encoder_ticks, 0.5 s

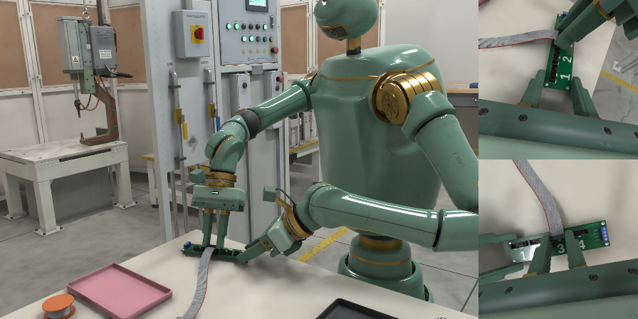R joints 83 -14 -85 59 -139 77 -3, 534 202 31, 24 36 -90, 83 -56 0, 22. L joints -1 48 -6 128 -145 54 -19, 468 245 16, 66 -46 -59, -57 -82 0, 39. Torso joints 261. Camera 655 1050 415, -21 -95 -23, -97 23 -4
2996,1889,1085,2722,466,2921,2013,22,2039,2600,1979,3502,403,2663,1835,39,261

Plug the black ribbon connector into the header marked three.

2997,1888,1086,2719,468,2921,2011,33,2043,2602,1976,3503,400,2673,1839,54,261
